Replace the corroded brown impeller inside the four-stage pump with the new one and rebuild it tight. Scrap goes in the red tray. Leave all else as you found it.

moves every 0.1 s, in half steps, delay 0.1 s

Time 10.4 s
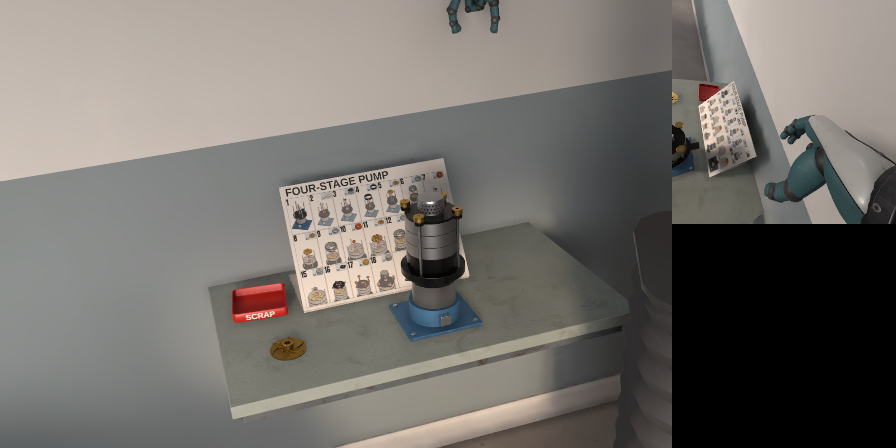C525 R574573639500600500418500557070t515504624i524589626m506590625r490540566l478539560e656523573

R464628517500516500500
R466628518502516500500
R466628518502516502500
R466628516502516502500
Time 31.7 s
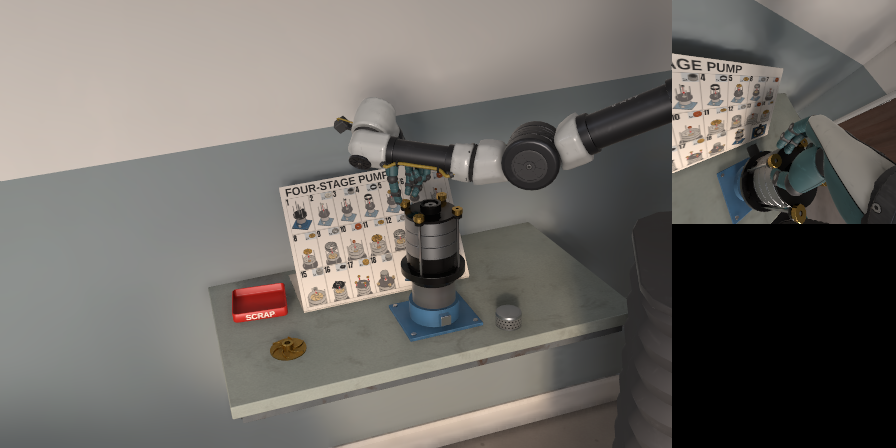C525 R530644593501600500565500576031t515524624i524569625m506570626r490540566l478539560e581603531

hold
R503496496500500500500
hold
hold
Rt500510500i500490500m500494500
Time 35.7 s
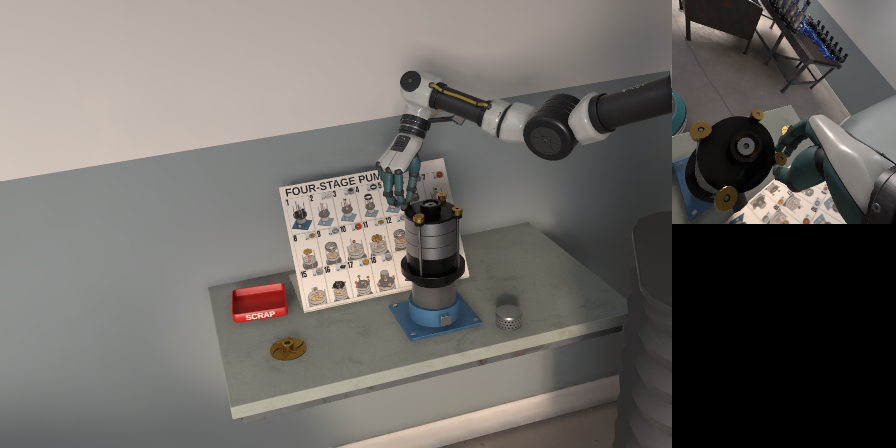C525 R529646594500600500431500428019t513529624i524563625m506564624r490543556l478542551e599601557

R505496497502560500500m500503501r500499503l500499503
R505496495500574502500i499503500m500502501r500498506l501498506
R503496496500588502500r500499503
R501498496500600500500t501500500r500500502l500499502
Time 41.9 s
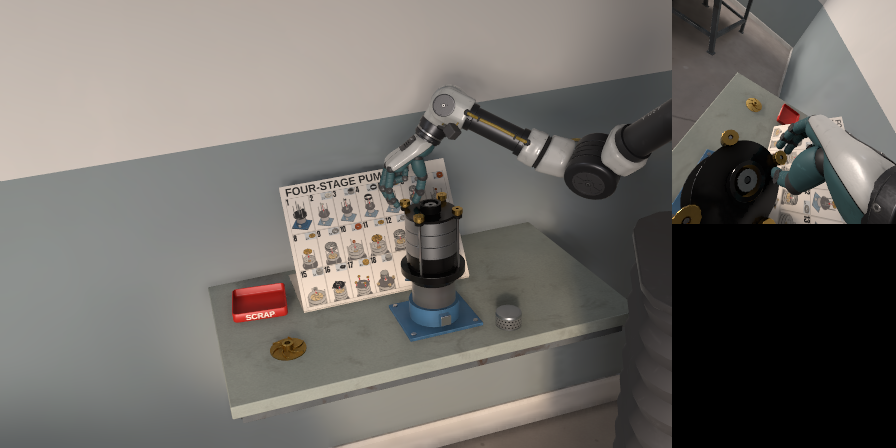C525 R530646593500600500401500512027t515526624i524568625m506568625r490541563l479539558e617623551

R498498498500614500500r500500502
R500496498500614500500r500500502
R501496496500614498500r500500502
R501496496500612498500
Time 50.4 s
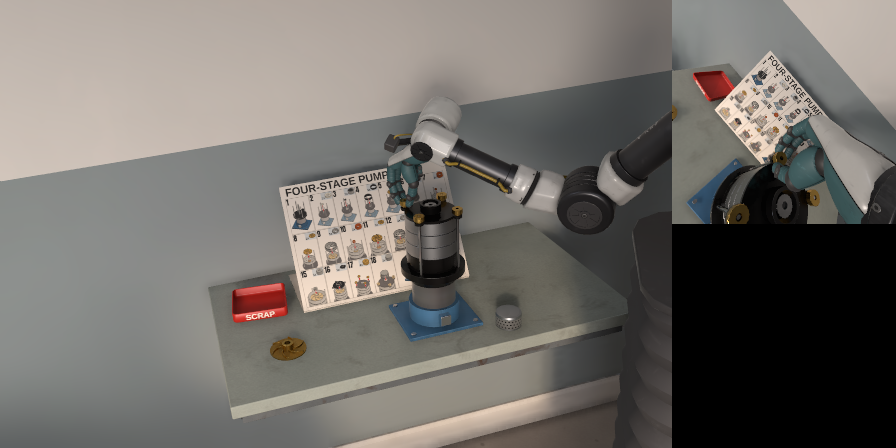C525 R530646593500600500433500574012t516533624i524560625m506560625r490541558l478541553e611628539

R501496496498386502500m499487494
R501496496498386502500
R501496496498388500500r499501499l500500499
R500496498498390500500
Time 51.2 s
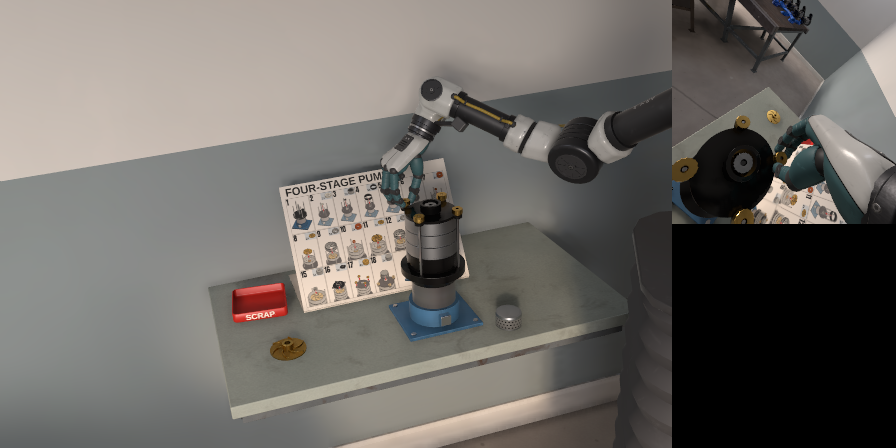C525 R530646594500600500417500445012t515533623i524559624m506560625r490542556l478542551e605607557

R501496496500456500500t501518494i498492497m500491496r500501499
Rt501517495i498492498m500491497
Rt501518494
R503496496502500500500t502521492i498490497m500490496
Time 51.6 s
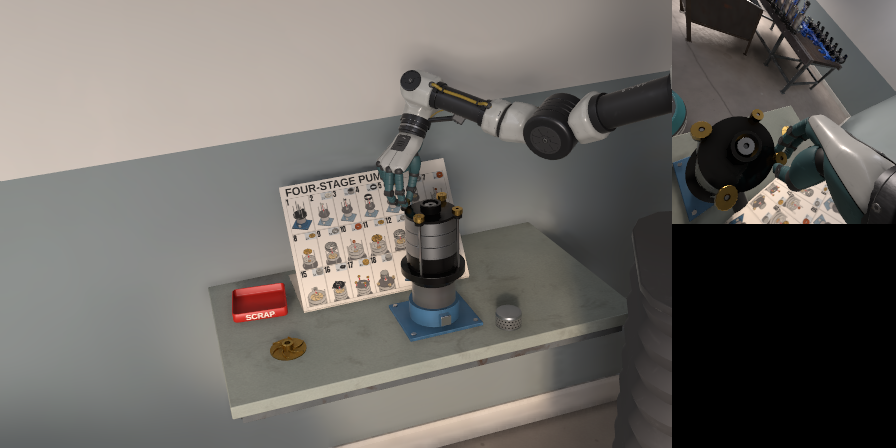C525 R530646594500600499433499425012t514532624i524559625m506560625r490543556l478542551e598600557

Rt501519493i498492497m500491496
Rt501515495i498493497m500492496
Rt500508498i499497499m500496498
Rt500501500i500500501m499500500
R503496496500502500500t500498500i500502500m500502500
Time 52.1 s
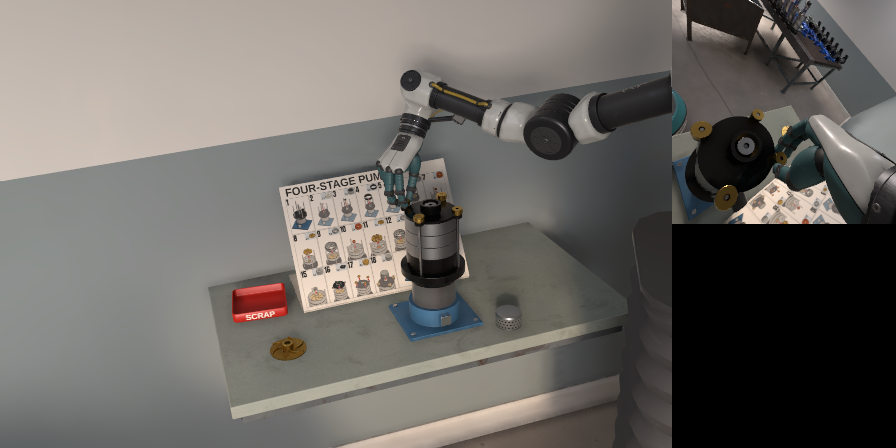C525 R530646593500600500433500425014t514531624i524560625m506561625r490543555l478542551e598600557

R503496496500508500500t500497500i500504500m500504500
R502496498500524500500t500495500i500508500m500507500r500499502l500499501
R502496498500548500500t501494500r500498506l501498505
R503496496500568500500t501497500r500499504l500499504
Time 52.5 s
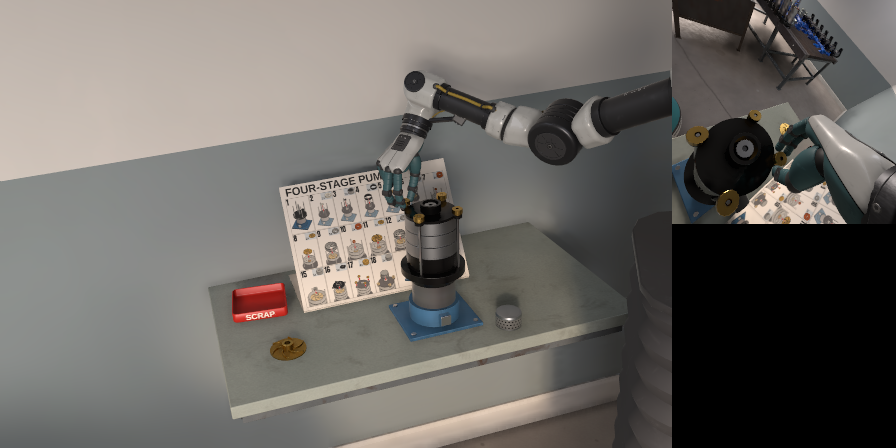C525 R529646594500600500423500437026t514526624i524567626m506567625r490542558l478541552e603606557

R503496494500582500500m500501500r500497504l501498504
R503496494500594500500t500501500i499500500r500499505l501499504
R501496496500604500500l501499504
R499496496500610500500l500501503
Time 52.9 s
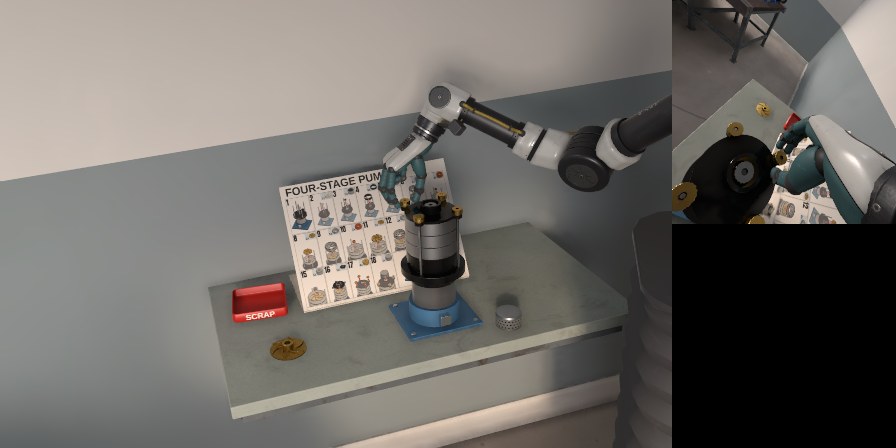C525 R530646594501600500400501492028t515525624i524568626m506568625r490540564l479539558e616620554

R499496496502614502500r500500502l500500502
R499498496502614500500
R501498496500614500500r500500501
R500496498500614500500
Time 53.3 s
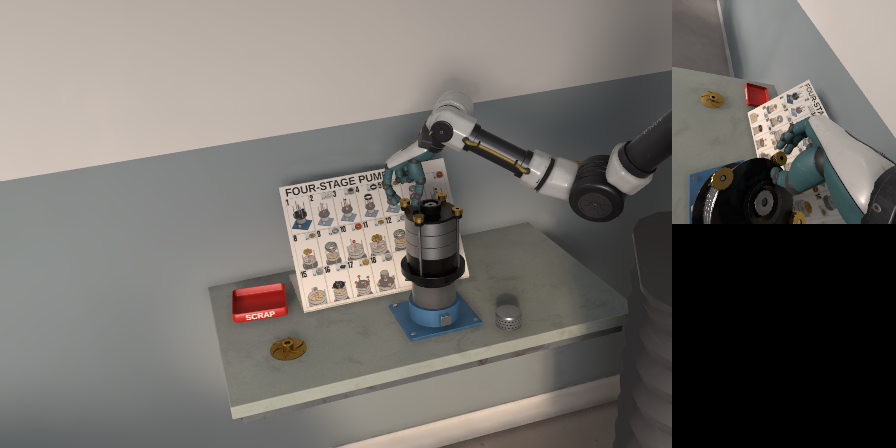C525 R530646593499600500422500563027t515526624i523568626m506568625r490540566l478539560e613628541

R500496498500616498500
R500498498500614498500
R501496496500614498500
R501498496500616498500
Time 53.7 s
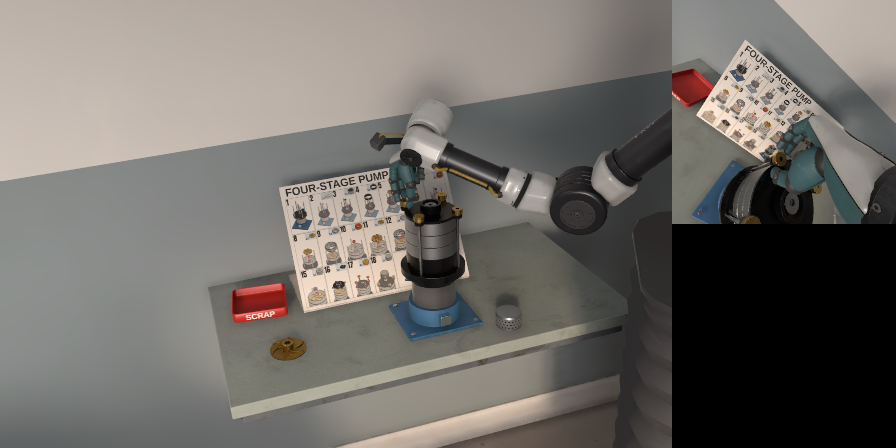C525 R530646594499600500488500599027t515526624i523568626m506568625r490540566l478539560e599624530

R501496496500608498500
R501496496498598498500
R503494496498586498500
R503494496500564500500
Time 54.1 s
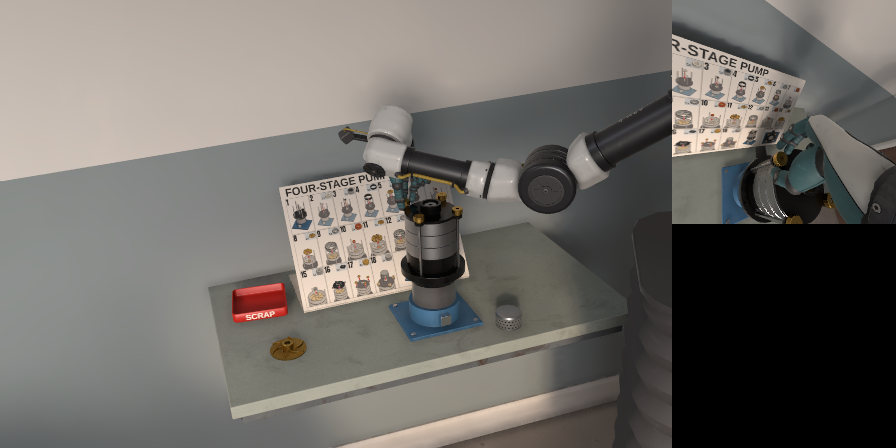C525 R529646593500600500553500585027t515526624i523568626m506568625r490540566l478539560e584609530

R503494496500534500500
hold
hold
hold
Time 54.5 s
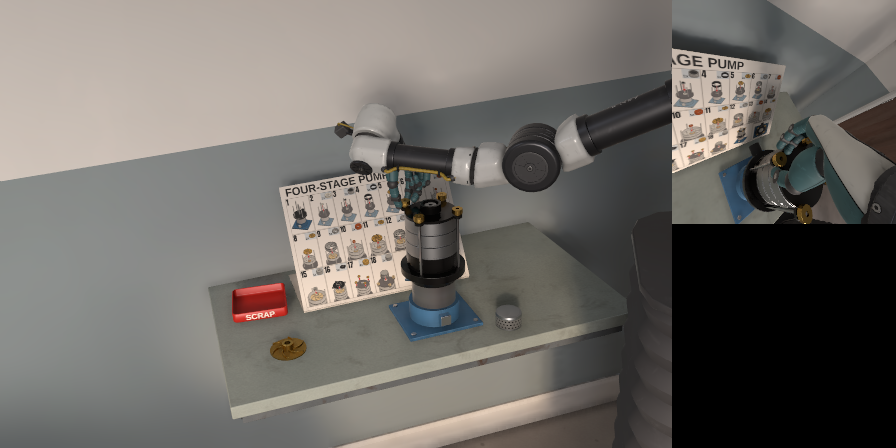C525 R530645593500600500565500576027t515526624i523568626m506568625r490540566l478539560e581604531

Rt500504500i500494500m500495500
hold
Rt500504500i500494500m500495500
R503496496502498500500t500504500i500496500m500495500
R503496496502492500500
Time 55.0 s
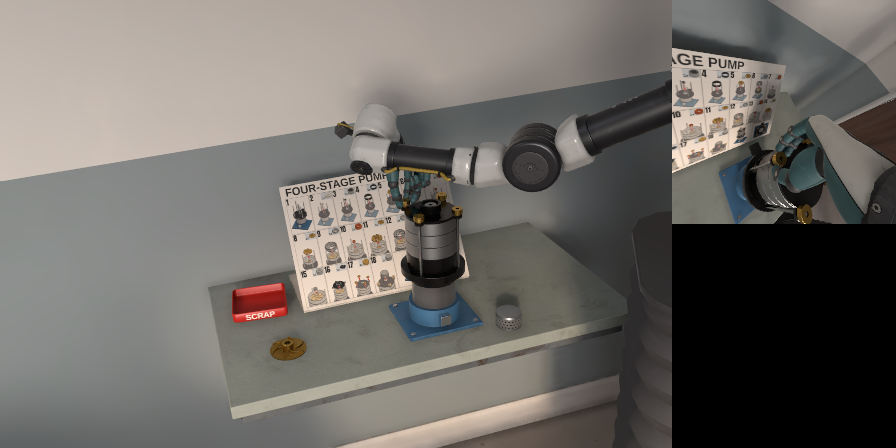C525 R530646593500600500565500576018t515529624i523562626m506563625r490540566l478539560e581604530

R503496496500480500500t500499500m500499500
R502496498500456500500t501510497i499494498m500496498r500500499l501500499
R502498498500432500500t502520493i498488496m500491496r500500497l501500497
R503498496500412500500t502527489i498486494m500488494
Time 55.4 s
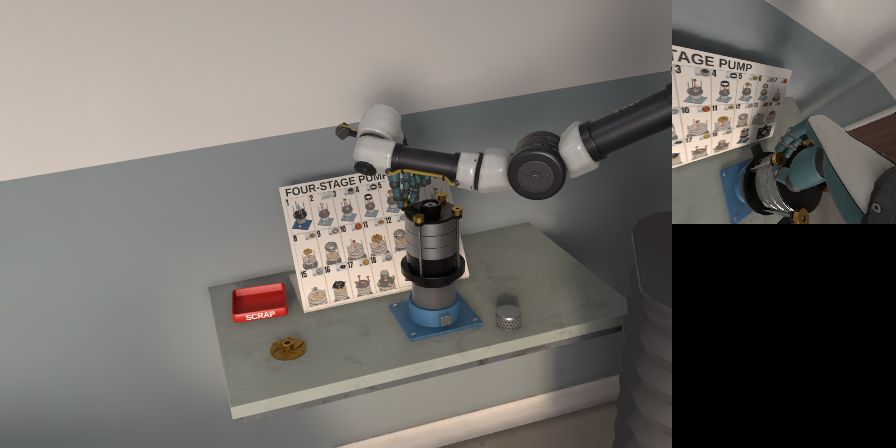C525 R530646593500600500548500588015t516531624i523560626m506561625r490540565l479539559e587613529

R503496496500400500500r500500497
R502496498502392500500t502526490i498486494m499488494r500500497l501501497
R502496498502390500500i497486495
R502496498500388500500r500500497
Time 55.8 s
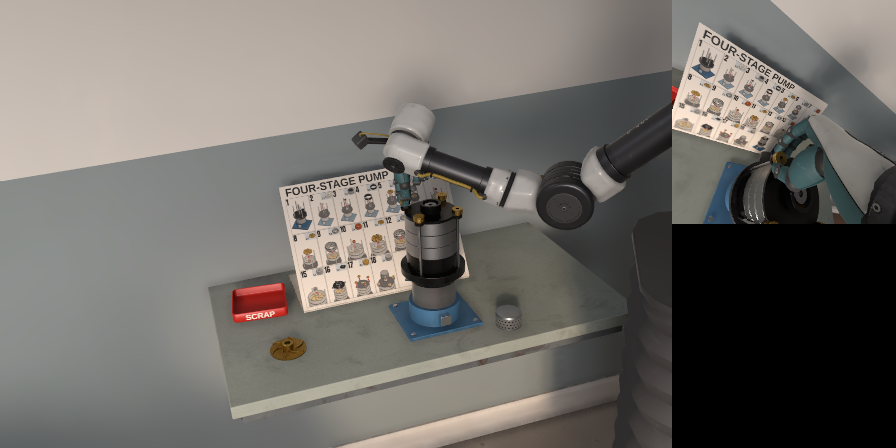C525 R530646593500600500483500599012t516532624i524559625m506560625r490540562l479539556e601626531

R502496498500386500500t501525490r500501497l500500498
R500496498500386500500
R500496498500386500500t501523491i498486495m500489495r500501497l500500498
R502496498498388500500t501522492i498487495m500490496l500501498
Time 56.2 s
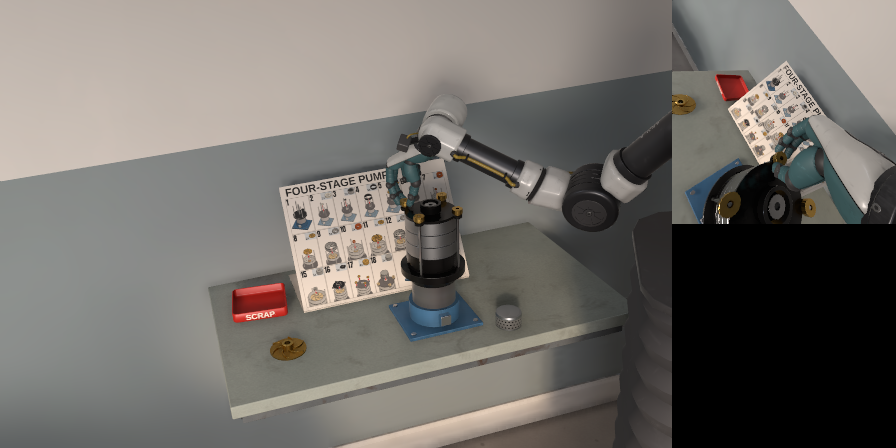C525 R530646593501600501420500559012t516533624i523560625m506560624r490540559l479540553e614627543

R502496498498386502500t501521492r500501498
R502496498498388502500t501520493
R502496498498390502500i498489496m500490496r499502499l500501499
R501496496498396500500t501519493
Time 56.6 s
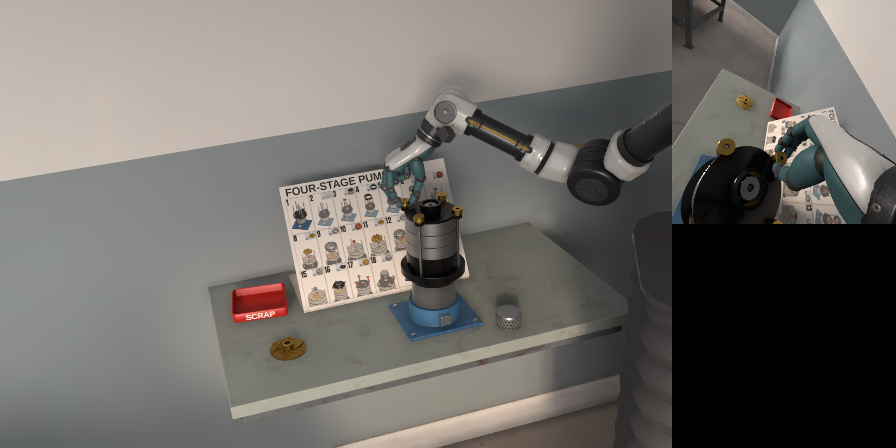C525 R530646593500600501401500488012t515533624i524559625m506560625r490541556l479541551e614617555

R501496496498412500500m500491496
R503496496500424500500t501518494
R503496496500434500500
R503496496500456500500
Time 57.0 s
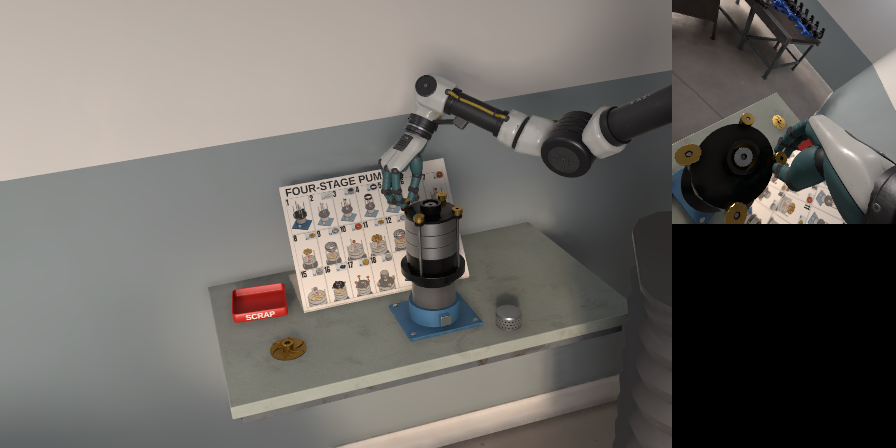C525 R530646594500600500424500435012t515532624i525559625m506561625r490543556l478542551e601604557

hold
hold
Rt502520493
hold
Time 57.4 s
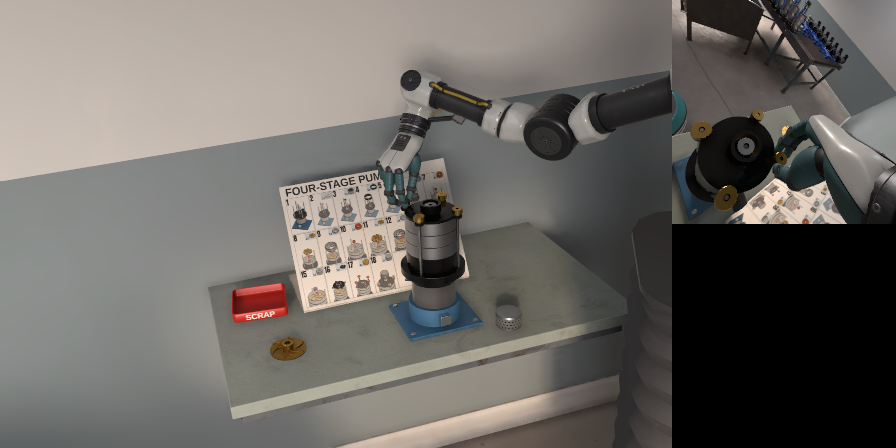C525 R530646593500600500433500426012t515532624i524559625m506560625r490543556l478542551e599600557

R503496496500500500500t501510497i499495498m500495498
R503496496500498500500t500499500i500499500m500499500
R503496496500500500500t500498500i500502500m500502500
R503496496500508500500t500496500i500504500m500504500
R502496498502526500500t500495500i500508500m500506500r500499502l500499501
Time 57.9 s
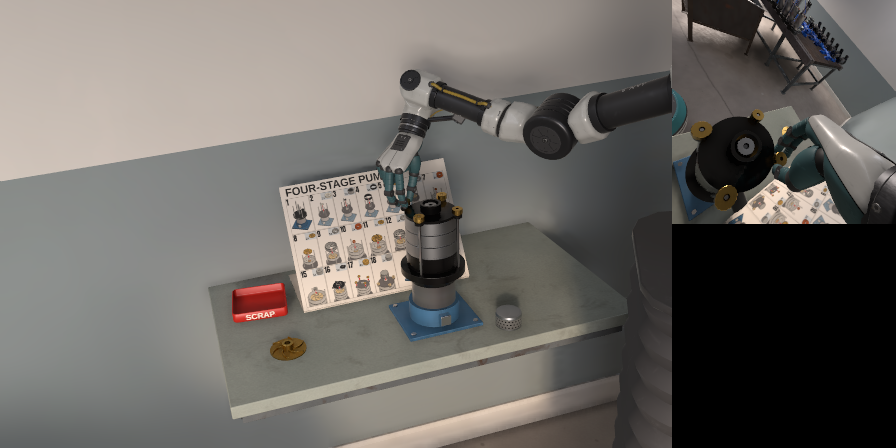C525 R529646593500600500433500426016t515530624i525560625m506562625r490543556l478542551e599601557

R502496498502550500500t500495500i499508500m500506500r501497503l501497503
R503494496500566500500t500498500i499505500r500498506l501498505
R503496494500580502500m500501500r500499504
R503496494500594502500r500500503l500500503
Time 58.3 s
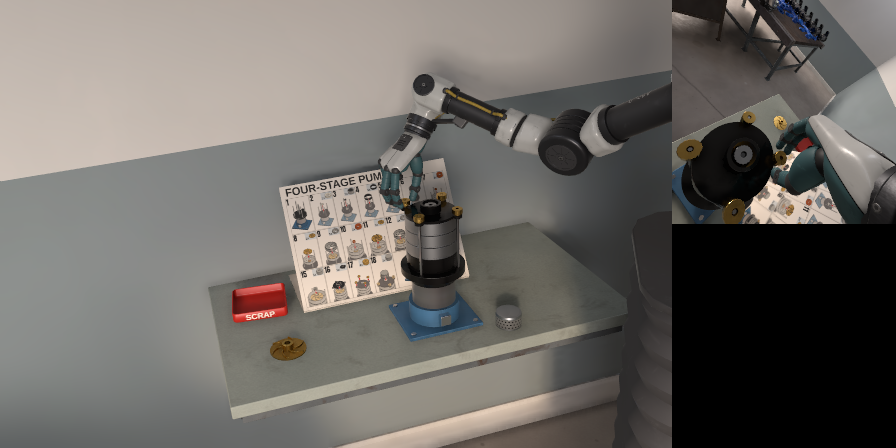C525 R530645594500600500412501452028t514525624i524568625m506568625r490540560l479539554e611613557

R501498494500606500500r500500502l500501503
R499496496500610500500r500500502
R499496496500614500500r500500502l500500502
R499496496500614502500r500500502
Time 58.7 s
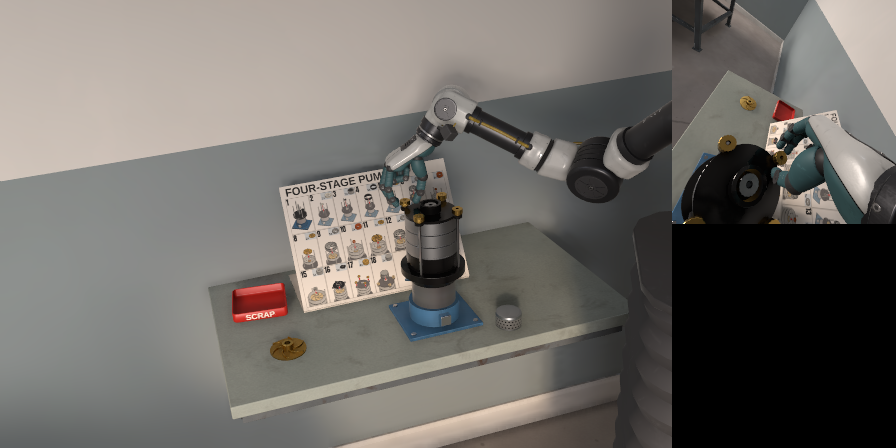C525 R530645594500600500402500520027t515526624i524568625m506568625r490540563l478540558e616625548

R501498496500616500500r500500502l500500501
R500498498500614500500r500500502l501500501
R500496498500614498500
R500496498500614498500
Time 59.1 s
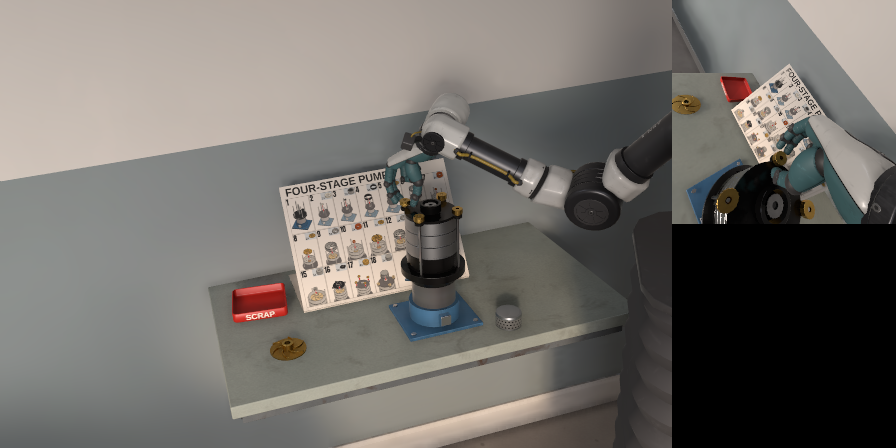C525 R530645593499600499444500583027t515526624i524568625m506568625r490540566l479539559e606628534

R501496496500614498500
R501498496500614498500
R501496496500610498500
R501494496498600498500
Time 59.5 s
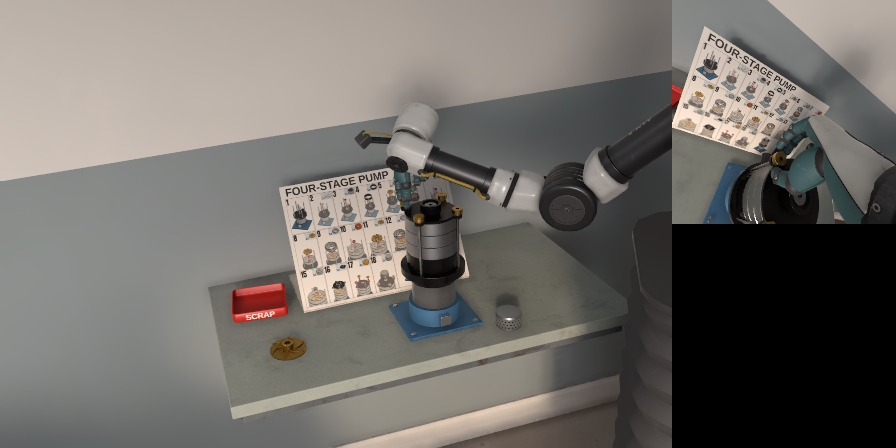C525 R530646594499600500516500599027t515526624i524568625m506568625r490540566l479539559e591618529

R501494496500590498500
R503494496500562498500
R503494496500530498500
R505496497500508500500
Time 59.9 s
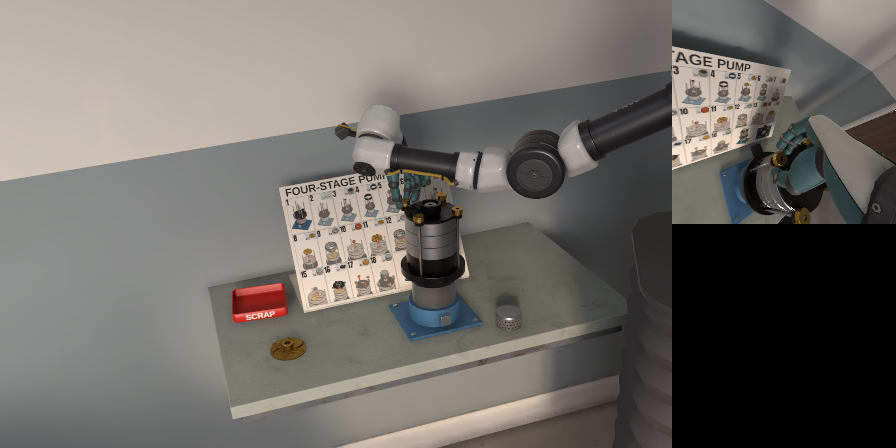C525 R530645593500600500564500577027t515526624i524568625m506568625r490540566l479539559e581604530

hold
hold
R500496498500500500500t500504500i500495500m500495500
hold
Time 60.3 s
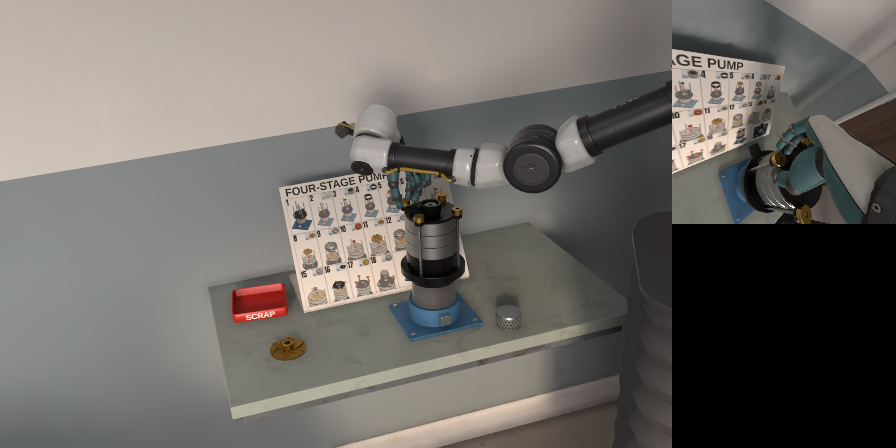C525 R530645593500600500565500576027t515526624i524568625m506568625r490540566l479539559e581604530

Rm500495500
R501496496500498500500t500503500i500495500m500495500
R503496496500492500500t500503500
R503496496500480500500t500499500i500499500m500499500
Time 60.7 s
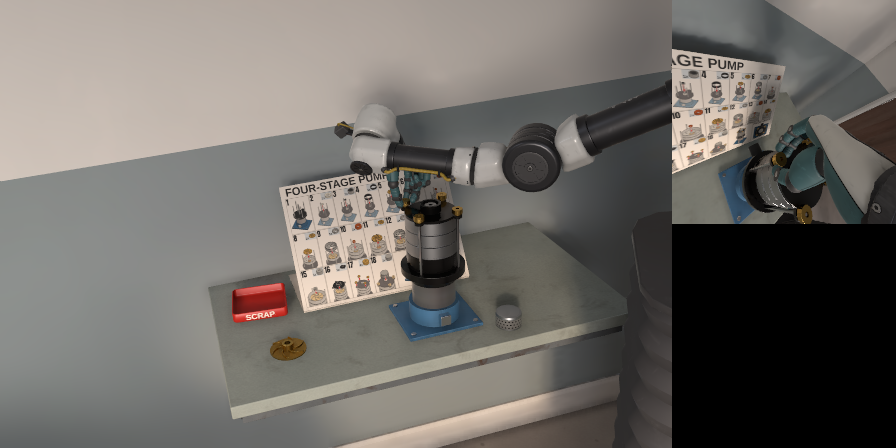C525 R530645593500600500564500577017t515529624i524562625m506562625r490540566l479539559e582604530

R503498496500456500500t501505498i499498499m500497498r500500499
R503498496500432500500t501512496i499496498m499495497r500500497l500500497
R503496496500412500500i499495498
R502496498500400502500r500500497
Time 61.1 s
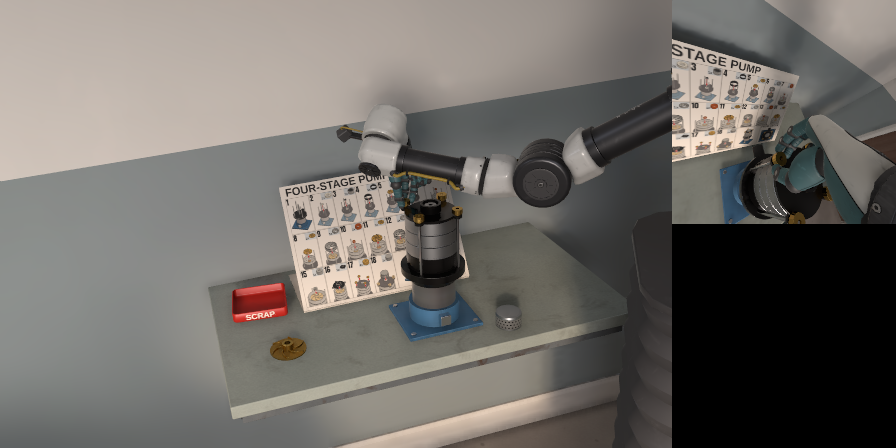C525 R530646593500600500535500594015t516531623i523561625m506560625r490540564l479539558e590617529

R502496498500392500500i499494498r500500497l501501498
R502496498502386500500t499512497i499493498m500495498l501501498
R500496498502386500500t499514496m500494498r500500497l501501498
R500496498500388500500t499515496i499492498r500500497l500500498
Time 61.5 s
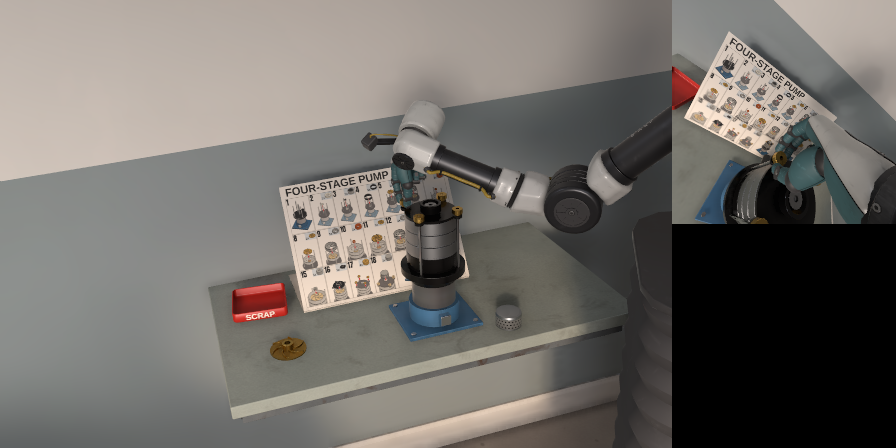C525 R530646593500600500464500593014t516531623i523561625m506560624r490540561l479540555e605627533

R500496498500388500500t499516495i499491497m500493497l500500498
R500496498498386502500m500492497r500501497l500500498
R500496498498386502500
R502496498498386500500
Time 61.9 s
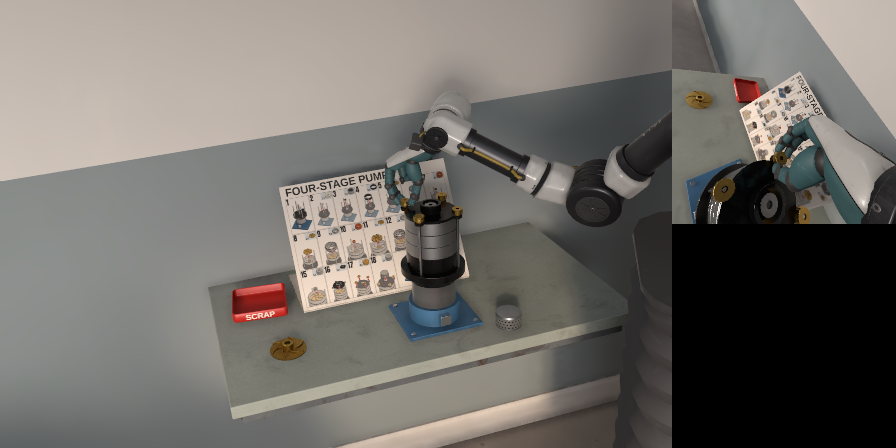C525 R530646593500600500410500543013t515532624i524561625m506560625r490540558l479540553e616625547

R503496496500390500500r499501499l500501499
R503496496498390500500
R501496496498396502500
R502496498498410502500r500502499l500501499
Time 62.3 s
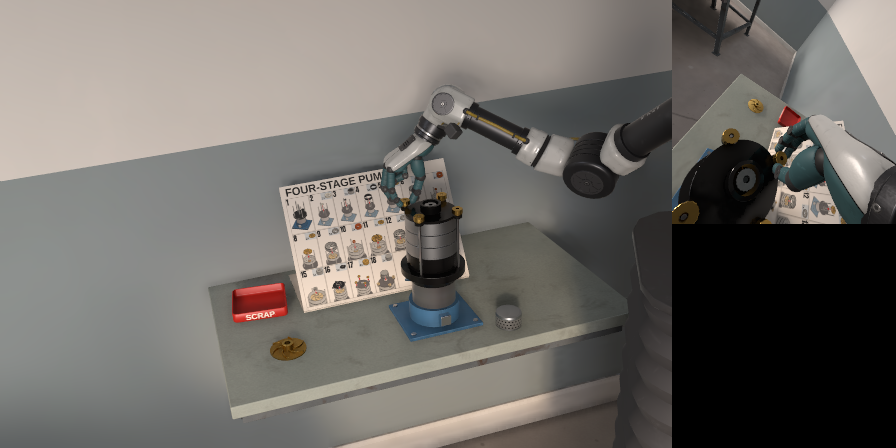C525 R530646593500600501405501470013t515532624i524560625m506560625r490541557l478541552e611614556

R502496498500424500500
R503496496500436500500
R503496496500458500500
R503496494500480500500
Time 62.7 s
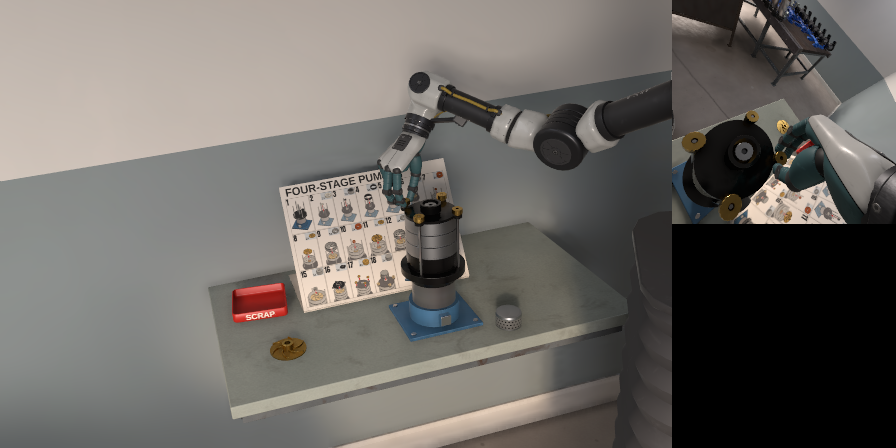C525 R530646594500600500430500428013t515532624i524560625m506560625r490543556l478542551e599601557

hold
hold
R503496496
hold
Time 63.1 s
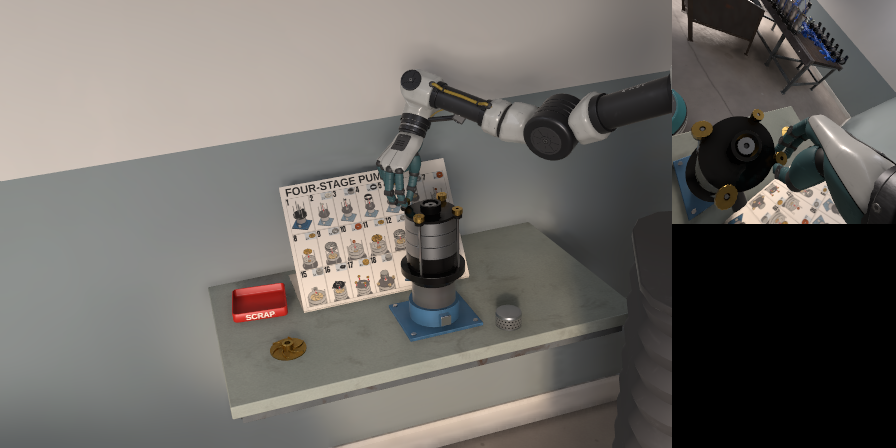C525 R530645594500600500434500425013t514532624i524560625m506560625r490543556l478542551e598600557

hold
Rt500508498i499496499m500496499
Rt500501500i500499500m500499500
R503496496500504500500t500498500i500502500m500502500
R503496496500514500500t500496500i500504500m500504500
R502496498500538500500i500504500m500504500
R503496496500560500500m500503500
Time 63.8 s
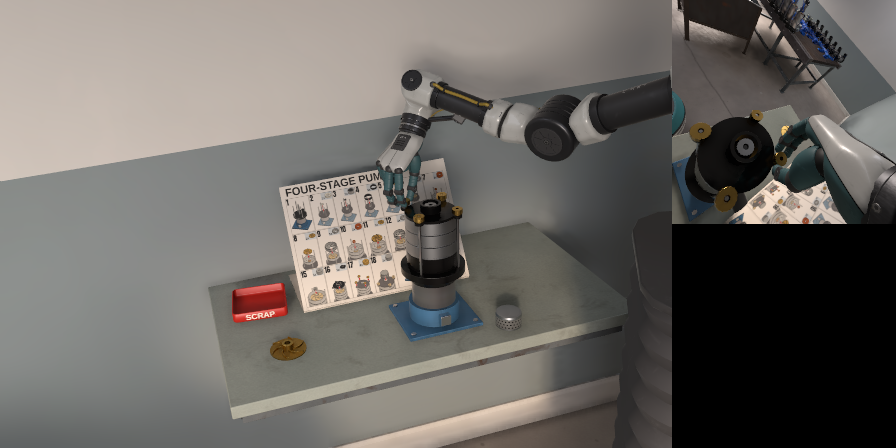C525 R530645594500600500429500429020t514528624i524563625m506563625r490543556l478542551e602604557

R503496494500574500500i500503500m500503500r500499502l500500502
R503496494500588500500m500503500r500498506l501498505
R501496496500600500500t501499500i500502500r500498504l501497506
R501496496500608500500r500497504l500499503
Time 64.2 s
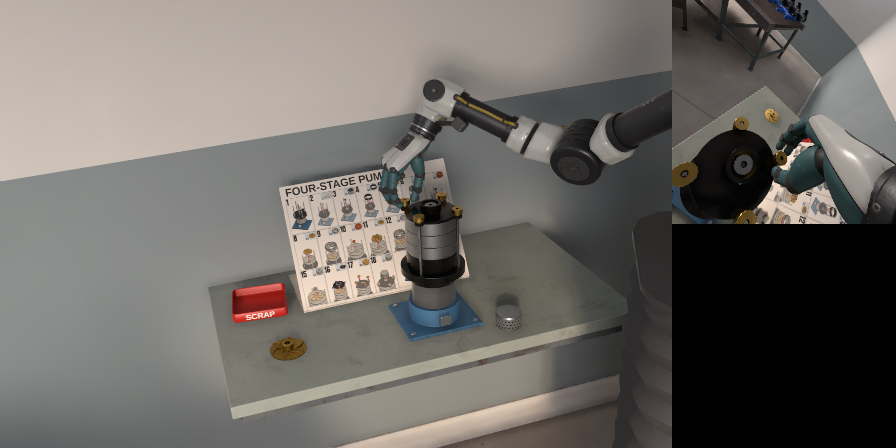C525 R530645594500600500403500475025t514527624i524567625m506567625r490541559l478541554e615618555

R499496496500610502500r500498504l500500502
R499496496500612502500l500500502
R499498496500614500500
R501498496500616498500r500501502
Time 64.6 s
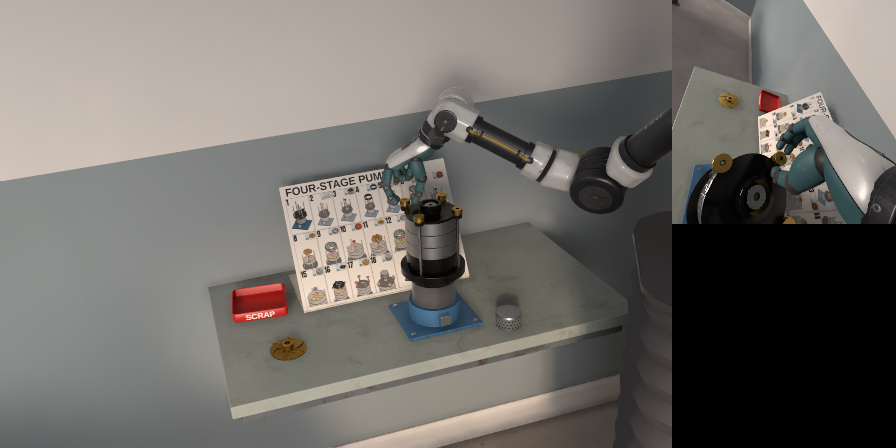C525 R530645593499600499412499547026t515526624i524567625m506568625r490539564l478540557e614627543

R500496498500614498500l500500501
R500496498500616498500
R500496498500614498500
R501498496500614498500r500500501l501499501
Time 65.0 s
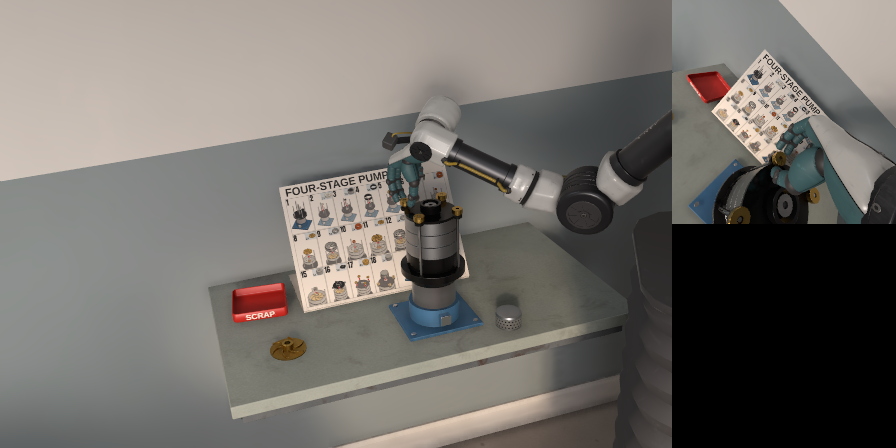C525 R530645594499600499470500595026t515526624i524567625m506568625r490540565l478540559e600625531

R501496496500612498500
R501496496500604498500
R501494496500592498500
R503496496500576498500
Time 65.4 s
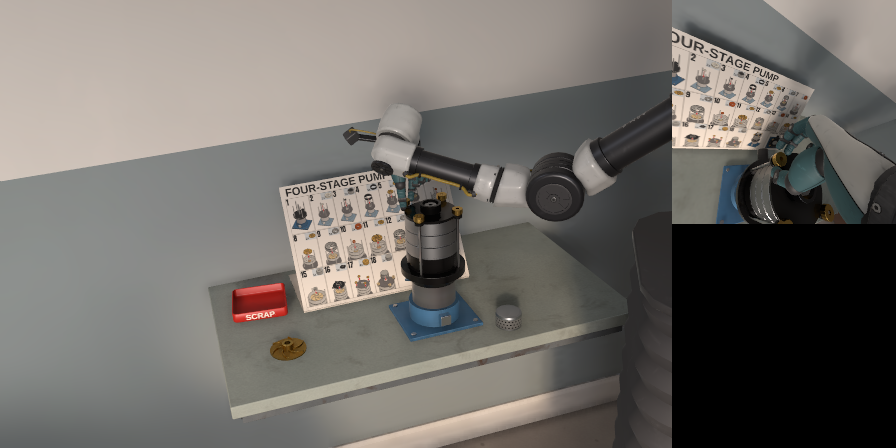C525 R529645593499600500541500591026t515526624i524567625m506568625r490540566l479539560e586611529

R503494496500546498500
hold
hold
R503496496500500500500
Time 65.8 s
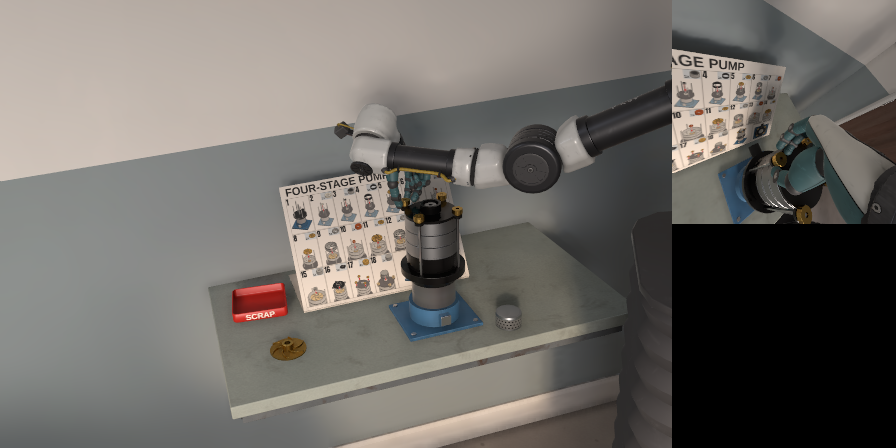C525 R530645593500600500564499577026t515526624i524567625m506568625r490540566l479539560e581604530

hold
Rt500501500i500499500m501498500
Rt500503500i500496500m501495500
R500496498500502502500
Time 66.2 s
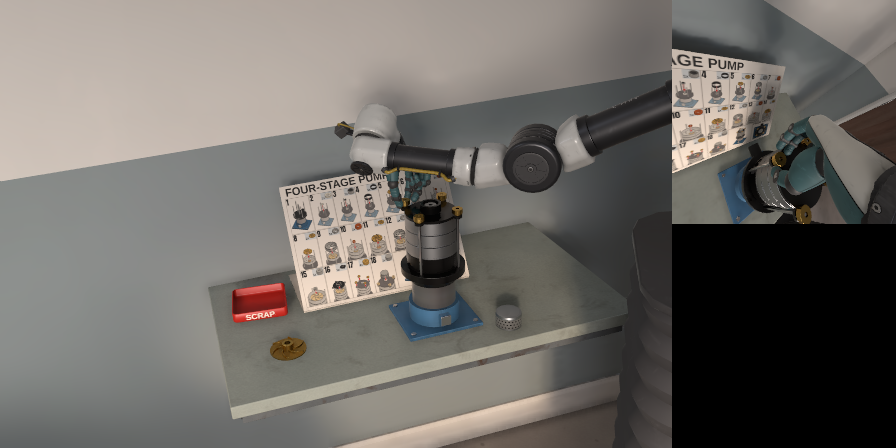C525 R530645593500600500564499577024t515527624i524566625m507566625r490540566l479539560e581604530

Rt500503500i500496500m500495500
R502496498500500500500t500503500i500496500m500496500
R503496496500492500500i500496500
R503496496500484500500i499500500m500498499
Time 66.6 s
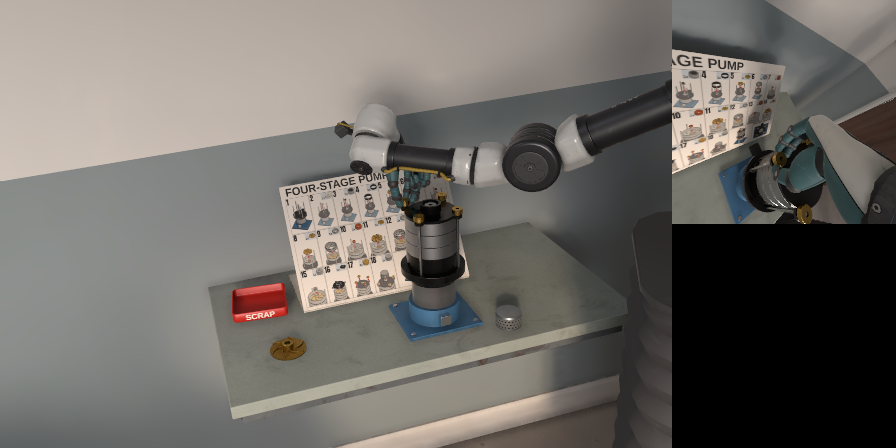C525 R530645593500600500564500577017t515529624i524561625m507561626r490540566l479539560e582604530

R503498496500462500500t501509498i499497499m499495498r500500498l500500498
R503496496500436500500t501516495i499494497m499492496r500500497
R503496496500416500500l501500497
R502496498500400500500t500512496i499494498m500495497r500500497
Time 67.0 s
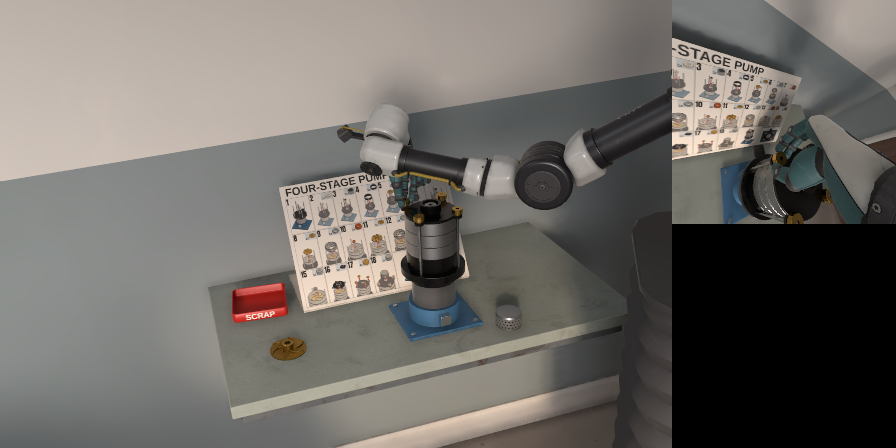C525 R530645593500600499531501595013t517532624i524562625m506560625r490540564l479539557e589616529

R502496498502392500500t499508498i499495499m500496499r500500497l501501497
R502496498502388500500t499509497m500496498r500500497
R502496498500386500500t499511497i499494498m500495498r500500497l500500498
R500496498500386500500t499513496i499493498m500494498r500500497l500500498
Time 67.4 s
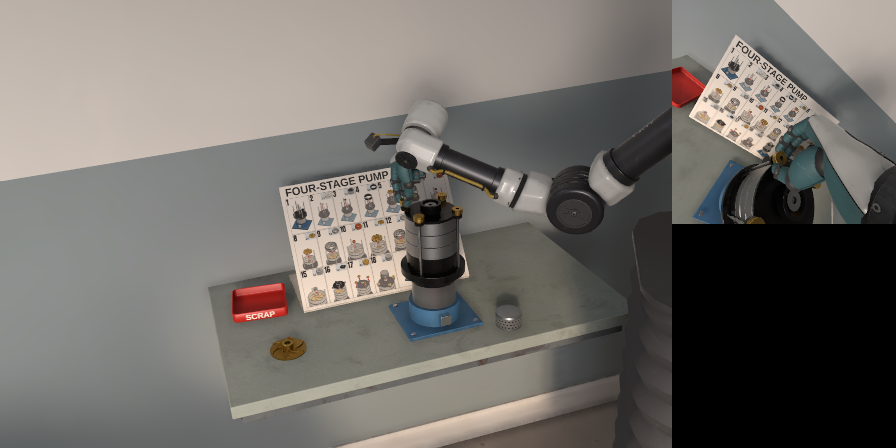C525 R530645593500600500459500591014t516532624i524562625m506560625r490540561l479540554e604627533

R500496498500388500500t500514495i499492497m500493497l500500498
R501496496500386502500r500501498l500501498
R501496496498386502500t501516495i498491497m499491496
R503496496498386500500m499492497r500501499l500501499
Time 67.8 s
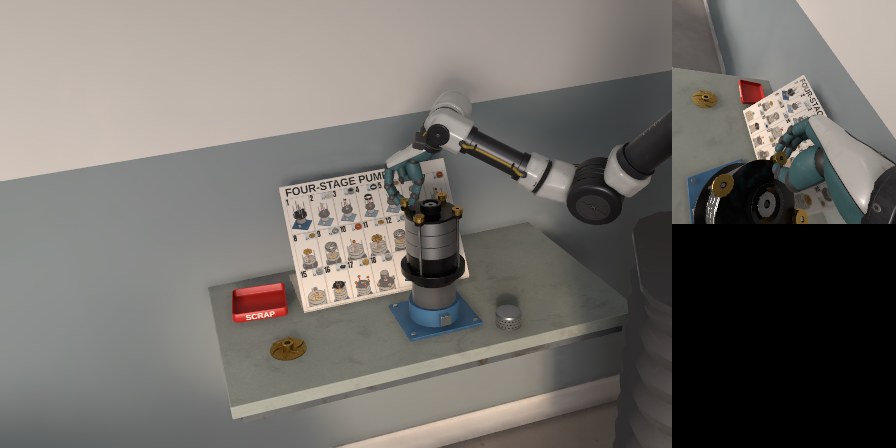C525 R530646593500600501407500537013t515532623i524561625m506560625r491540558l479540552e616626546

R500496498498388500500
R500496498498390500500r499501499l500501499
R502494498498396502500
R503494496498408502500
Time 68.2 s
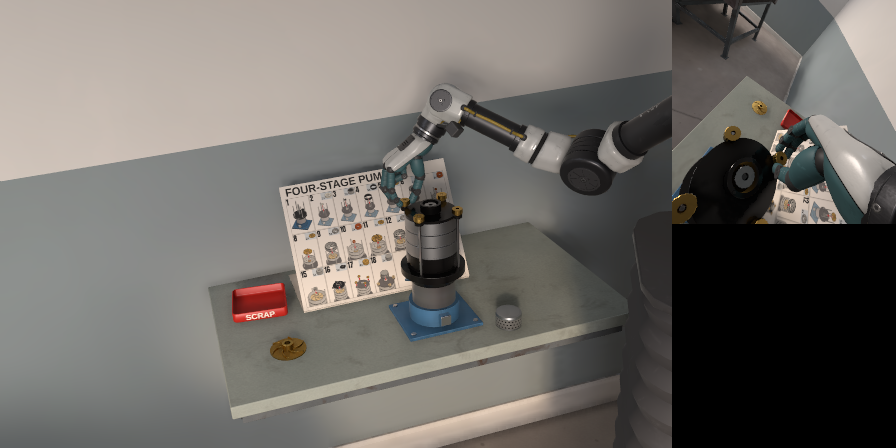C525 R530645593501600500406501465013t515532624i523561625m506559625r490541557l478541551e612614556

R502496498500422502500t500516495r500501499
R501496496500432500500
R503494496500452500500
Rt500511497i499493498m500494498r500502499
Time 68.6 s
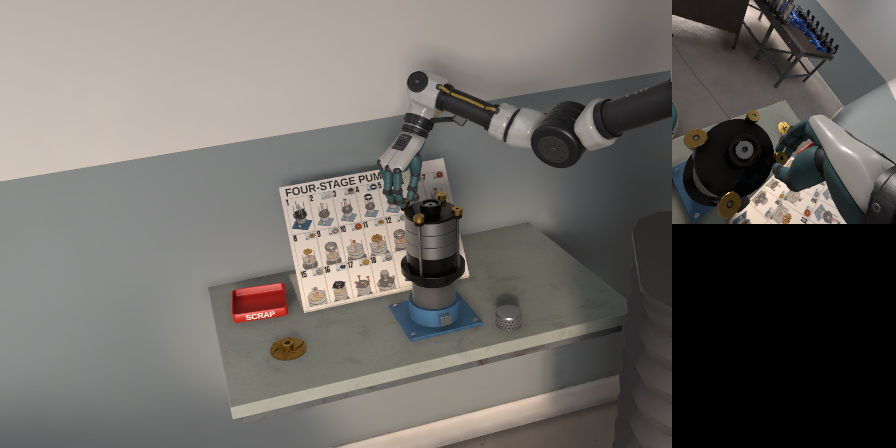C525 R529645593500600500432500427013t515532624i523561625m506560625r490542556l478542551e599601557

Rt500510497i500494499m500495498
R503496496502500500500
hold
R503496496
